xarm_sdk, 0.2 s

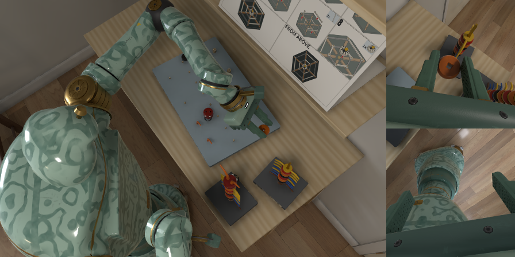R 282 -159 293, 0 0 -100, 0 -100 0, 110. L 534 113 294, 58 -39 -72, -56 -83 0, 31. Base. Camera 399 -243 1187, -6 40 -92, 99 -10 -11
right.set_servo_cartesian([281.6, -159.2, 292.8, 179.8, 0.0, 0.0])
right.set_gripper_position(850)
left.set_servo_cartesian([534.4, 113.3, 293.6, 179.7, -44.3, -34.0])
left.set_gripper_position(240)
base.move(0.0, 0.0, 0.0)

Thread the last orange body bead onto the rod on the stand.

right.set_servo_cartesian([281.7, -159.4, 292.8, 179.9, 0.1, 0.0])
left.set_servo_cartesian([569.8, 60.3, 294.8, 179.4, -44.8, -32.2])
left.set_gripper_position(165)
base.move(-0.1, 0.2, 0.0)
